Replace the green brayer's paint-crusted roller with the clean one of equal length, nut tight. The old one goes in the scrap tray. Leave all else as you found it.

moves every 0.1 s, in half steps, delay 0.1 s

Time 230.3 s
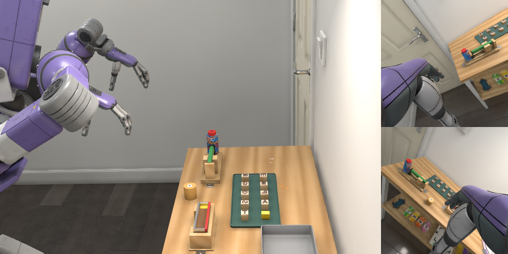C523 R433636576500600500600500507096t515488623i521606624m504606625r487607622e432589503 L438637673500600500400500493095t515512623i521394624m504394625r487393622e363636702

hold
B505502497
B517505488
B533510477
B547514468
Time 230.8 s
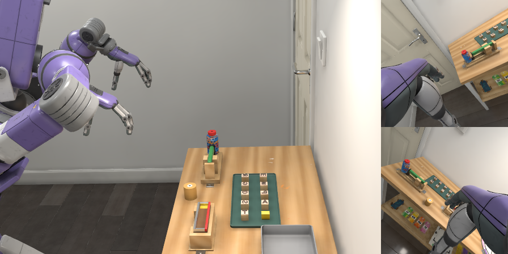C523 R436636575501600500600499505096t515488623i521606624m504606625r487607622e433589502 L443637672501600500400501495095t515512623i521394624m504394625r487393622e367636702

B553515464
B553515463
B545513469
B532510478
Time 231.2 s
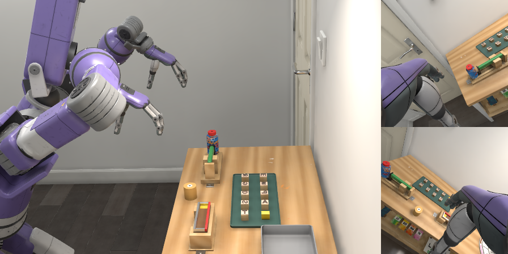C523 R458637574500600500600500495096t515488623i521606624m504606625r487607622e446589501 L474638669500600500400500505095t515512623i521394624m504394625r487393622e399636706

B515505489
hold
hold
hold
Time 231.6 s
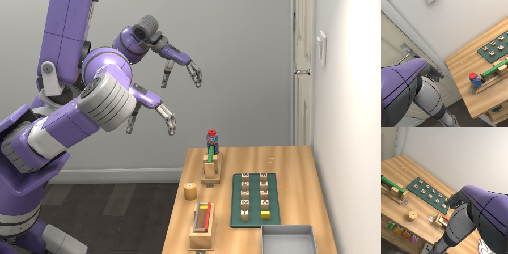C523 R463636573500600500600500492096t515488623i521606624m504606625r487607622e451589500 L482637668500600500400500508095t515512623i521394624m504394625r487393622e413636707

hold
hold
hold
hold
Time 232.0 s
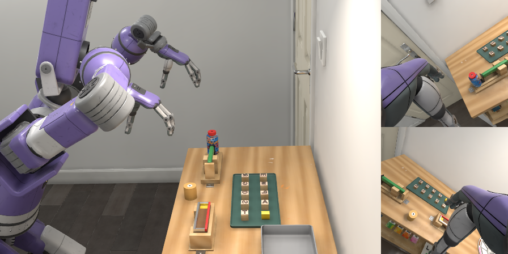C523 R463636573500600500600500492096t515488623i521606624m504606625r487607622e451589500 L482637668500600500400500508095t515512623i521394624m504394625r487393622e412636707

hold
hold
hold
Li501500500r500507501
Li502500500m501500500r500533498
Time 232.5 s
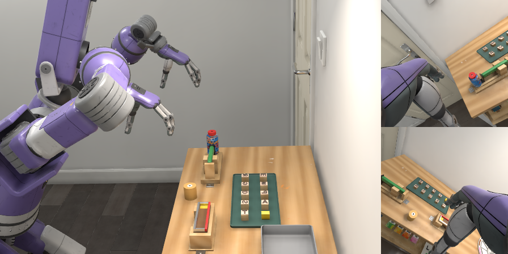C523 R463636573500600500600500492096t515488623i521606624m504606625r487607622e451589500 L482637668500600500400500508095t515512623i521394624m504394625r487393622e413636707

Lm502500500r502562474
Li502500500r502556453
Lr504532450
Lr502508471
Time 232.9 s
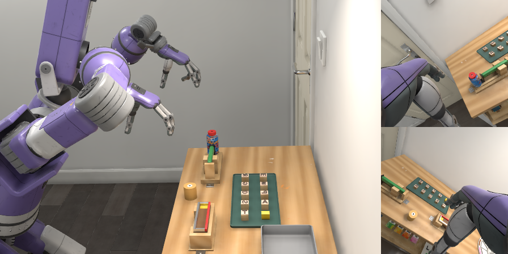C523 R463636573500600500600500492096t515488623i521606624m504606625r487607622e451589500 L482637668500600500400500508095t515512623i523394624m506394625r488453599e413636707

hold
Lr500500495
hold
Ri501500500r500494501
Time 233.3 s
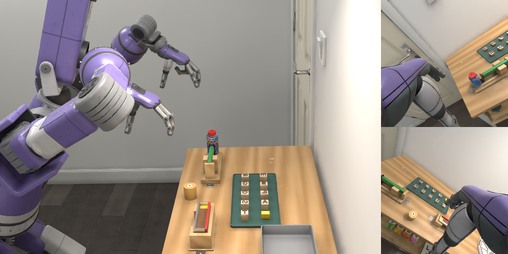C523 R463636573500600500600500492096t515488623i521606624m504606625r487607622e451589500 L482637668500600500400500508095t515512623i524395624m506394625r490460569e413636707

Ri502500500m501500500r500467498
Rm502500500r502438474
Ri502500500m502500500r502444453
Rr504468449
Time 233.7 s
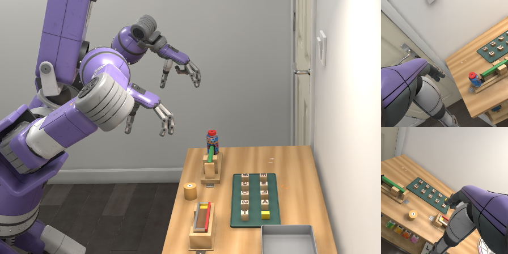C523 R463636573500600500600500492096t515488623i523605624m505606625r486572619e451589500 L482637668500600500400500508095t515512623i524395624m506394625r490460566e413636707

Rr502492471
hold
Rr500500495
L506506494500504500500t500495501i500508501m500505500
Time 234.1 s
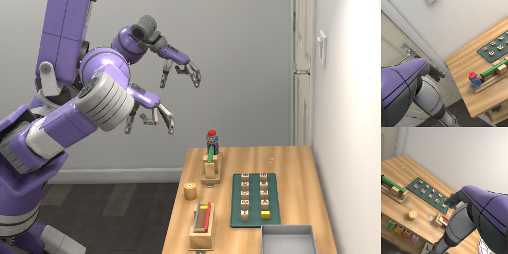C523 R463636573500600500600500492096t515488623i524605624m506606625r490540570e451589500 L482637668500600500400500508095t515512623i524395624m506394625r490460566e413636707

L522520480500510500500t500490501i500514501m500511500
L538536465500516500500t500489501i500514501m500512500
L549548454500522500500t500487500i500511500m500512500
L558554447500526500500t500488500i500511500m500512500
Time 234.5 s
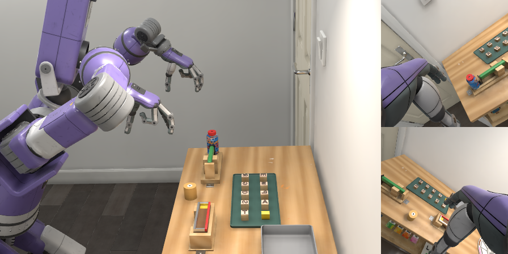C523 R463636573500600500600500492096t515488623i524605624m506606625r490540566e451589500 L486641664500600500401500514082t515503624i524407626m506403625r490460566e413633707

L562558442498528499500t500487500i500511500m500512500
L562558442499526497500t500486500i500511500m500512500
L555556448499524497500t500488500i500505500m500512500
L548554456499520497500t500496500i500505500m501505500
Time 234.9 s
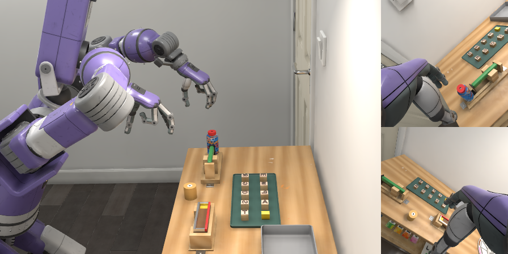C523 R463636573500600500600500492096t515488623i524605624m506606625r490540566e451589500 L498653653499600501405499532054t515488624i524421626m506418625r490460566e415611705

L535552468498514499500t500498500i500503500m501505500
L523552478498508499500t500501500i500501500m500501500
L512544490t500494499i500503499m500504499r500500499
L504532495t500498500i500501500m500501500
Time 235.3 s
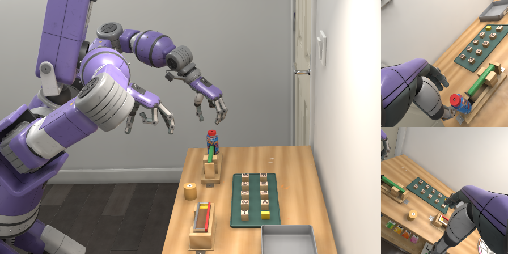C523 R463636573500600500600500492096t515488623i524605624m506606625r490540566e451589500 L506663646499600501409499542042t515483624i524425626m507425625r490460566e425602700

Lt500495499i500504499m500503499
Lt500501500i500500501m500499500
L500500500i500499500
Lr500500501
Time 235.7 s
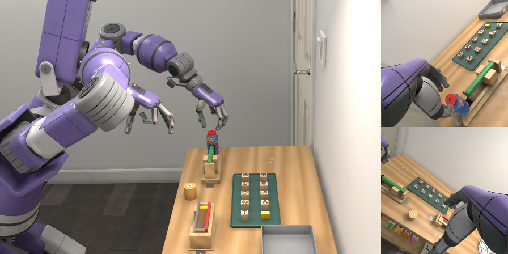C523 R463636573500600500600500492096t515488623i524605624m506606625r490540566e451589500 L506667646500600500409500542037t515480624i524427626m506427625r490460566e426602700

L500506500
L500520500
L500528500
L500528500
L500520500
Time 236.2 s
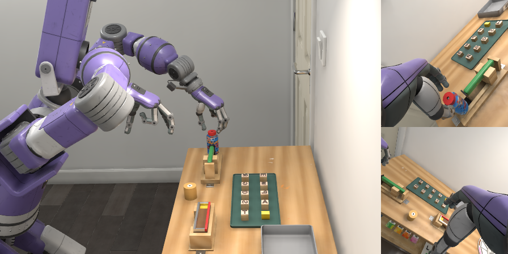C523 R463636573500600500600500492096t515488623i524605624m506606625r490540566e451589500 L507671646500600500409500542039t515480624i524426625m506426625r490460566e427603700

hold
hold
hold
Lt500496500i500505500m500504500
hold
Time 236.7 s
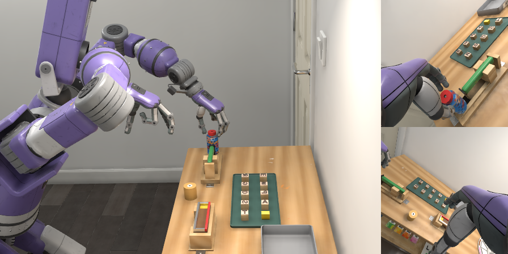C523 R463636573500600500600500492096t515488623i524605624m506606625r490540566e451589500 L506673646500600500409500542039t515480624i524426625m506426625r490460566e427603699

Lt500496500i500505500m500504500
Lt500497500i500505500m500504500
Lt500497500i500505500m500504500
Li500505500m500504500
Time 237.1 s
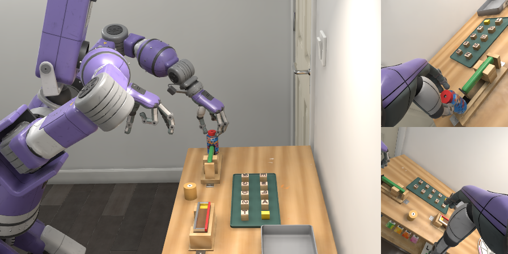C523 R463636573500600500600500492096t515488623i524605624m506606625r490540566e451589500 L506673646500600500409500542030t515476624i524432625m506431625r490460566e427603699

Lt500497500i500505500m500504500
Lt500497500i500505500m500504500
Li500501500m500504501
Lt500502500m500504500
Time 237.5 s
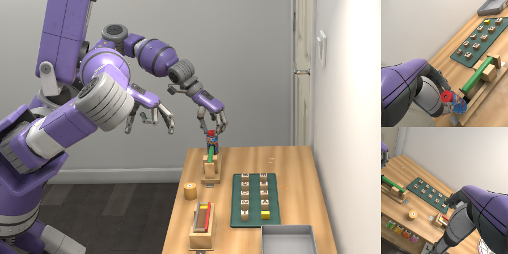C523 R463636573500600500600500492096t515488623i524605624m506606625r490540566e451589500 L507673646500600500409500542022t515474624i524437626m506435625r490460566e427603699

Lt500491498i499506498m500503498r500500499
Lt501481495i498511497m499507496r500500497
L500502500500494500500t501480495
L500500500500484500500t502479494i498511497m500508497r500500497
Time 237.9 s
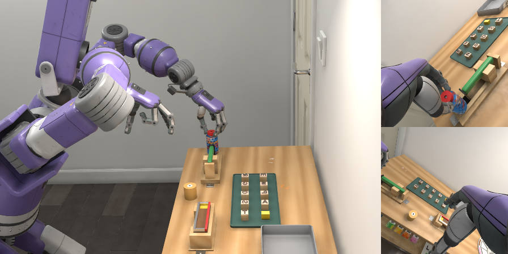C523 R463636573500600500600500492096t515488623i524605624m506606625r490540566e451589500 L507673646500600500409500542020t515473624i524438625m506437625r490460565e427603699

L500500500500470500500i498512496r500500497
L500500500500458500500r500500497
L500500500500452500500t505480494m499509496r500500497e514490490
L500500500500450500500t506479493m499510496r500500497
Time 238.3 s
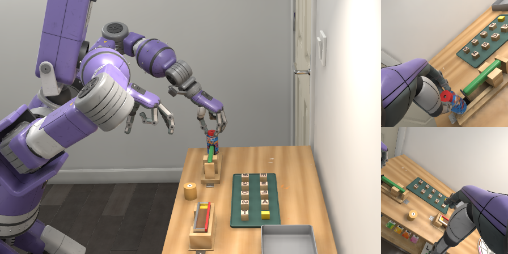C523 R463636573500600500600500492096t515488623i524605624m506606625r490540566e451589500 L506673646500600500403500524018t512472624i524438626m507437625r490460561e428601698

L502500501500452500500t509476491i497513495m499511495
L500500500501456498500t511473490i497514495m499512495r500499497
L500500500501468498500t512472489i497515494m499513494
L500500500500482500500t514472490m499514494
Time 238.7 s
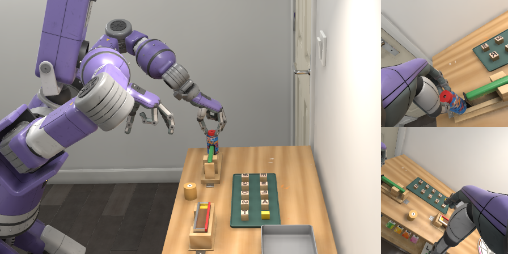C523 R463636573500600500600500492096t515488623i524605624m506606625r490540566e451589500 L507673646500600500400500492017t508471623i524440625m506437625r490460558e433599695

Lt515472489r500499499
hold
hold
L500500500500488500500t517472489r499498499
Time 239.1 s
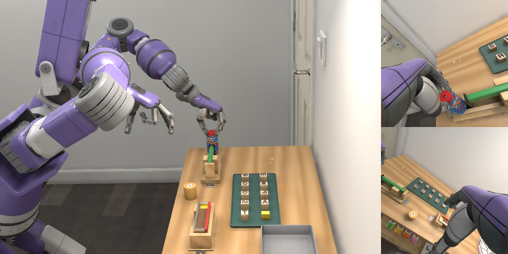C523 R463636573500600500600500492096t515488623i524605624m506606625r490540566e451589500 L507673646500600500401500485016t508470623i525440625m506437625r490458556e434598694

L500500500500478500500
L500500500500470500500
L500500500500470500500
L501500498500480500500i496518493m500511494
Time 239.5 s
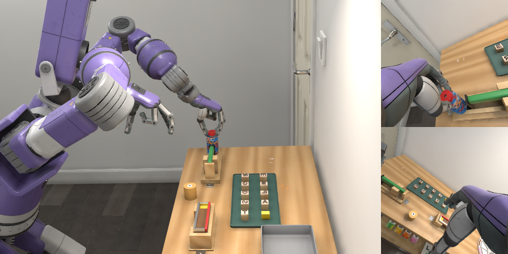C523 R463636573500600500600500492096t515488623i524605624m506606625r490540566e451589500 L507673646501600500404500473017t515471624i525438625m506439624r489456555e436596692

hold
Lt504472489m500508496
hold
L499500496500498500500t502474490i497517494m500507497
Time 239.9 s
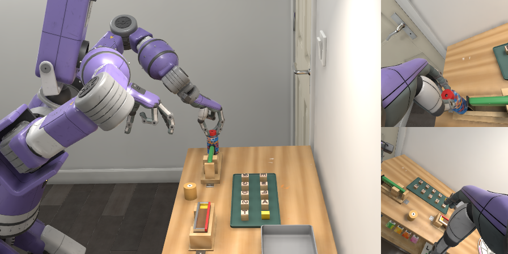C523 R463636573500600500600500492096t515488623i524605624m506606625r490540566e451589500 L507673646501600500407501464017t520471624i524436626m506441624r489456555e438595690

L499500496499482502500t502477492i497516495m500506497
L499500496499462502500t501480493i498515495m500505497
L499500496500440500500t502482494i498514495m500504497
L501500496500424500500t502483495i498515495m500504498
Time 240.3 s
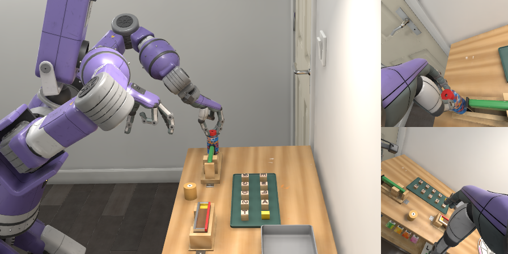C523 R463636573500600500600500492096t515488623i524605624m506606625r490540566e451589500 L507673646500600500412500452017t519471624i523436626m505439624r489456555e441593688

L501500496500420500500t502484495e557498442
L501500498502418501500t502485495e556524459
L499502497501418503500t502485496e552530462
L499502497499420502500i498514496e546532466
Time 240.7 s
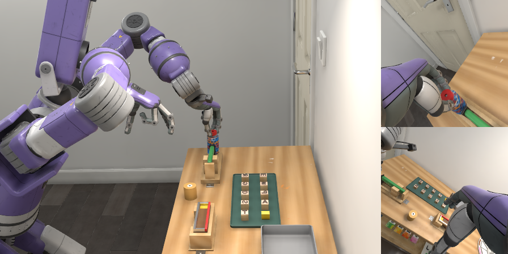C523 R463637573500600500600500492096t515488623i524605624m506606625r490540566e451589500 L507673646501600500450500413018t517471624i523436626m505439624r489456555e452593677

L499500497500428500500t502485496m501504499e536526471
L501500498500438500500
L501502498500462500500
Lt502485496i498512496m500504498
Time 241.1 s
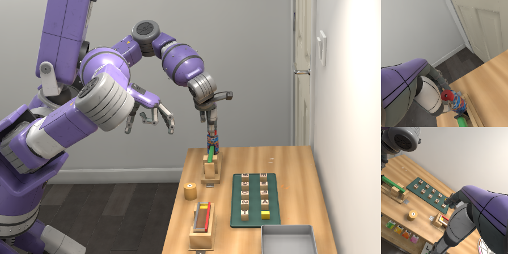C523 R463637573500600500600500492096t515488623i524605624m506606625r490540566e451589500 L507673646500600500499500400018t516471624i523437626m506438624r489456555e459597671

hold
hold
Lt501493498i499506498m500502499
L500502500499502502500t501500500i501500500m500500501
Lt500501500i500499500m500499500
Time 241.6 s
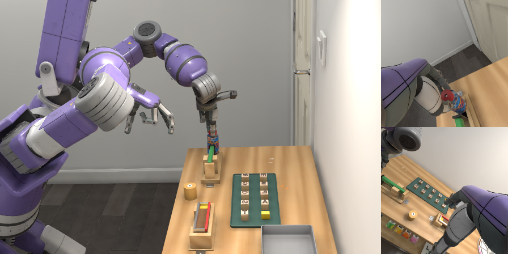C523 R463636573500600500600500492096t515488623i524605624m506606625r490540566e451589500 L507673646500600500506500400019t516471624i523436626m506438624r489456555e460598670

L500502500500504500500t500502500i500499500m500498500
L500502500500512500500t500502500i499498500m500498500
L500502500500528500500t500503500i499498500m500497500
L500500500500560500500t500505500i500492499m500493500r500502504
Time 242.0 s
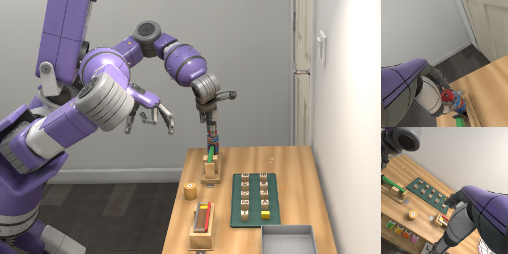C523 R463636573500600500600500492096t515488623i524605624m506606625r490540566e451589500 L507673646500600500501500400023t516474624i524434626m506436625r489456555e460598671

L500500500500590500500t499503500i500494499r500501505
L499498502500606500500i500497499r500501505e443512575
L499500502498610499500m500498501r501501505
L500500500498610499500i500501500r501501505
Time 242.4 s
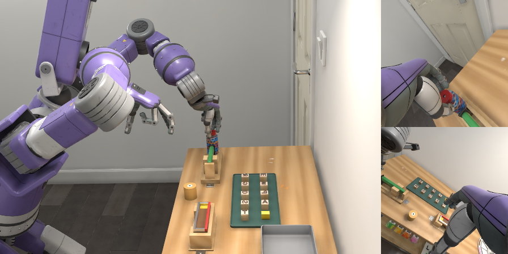C523 R463636572500600500600500492096t515488623i524605624m506606625r490540566e451589500 L507673646500600500449500414033t516477624i523428625m506430625r489458560e452597680

L500500500500608500500r501501504
L500500500500610500500r500501503
L500500500498608499500
L499500502498600499500
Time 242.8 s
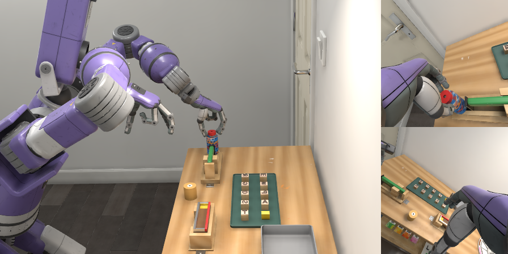C523 R463636573500600500600500492096t515488623i524605624m506606625r490540566e451589500 L507673646499600501404500474033t515477624i523429625m506429626r490459565e436605696

L501500503498590499500
L502500501500584500500
L502500501500584500500
L501500503500582500500
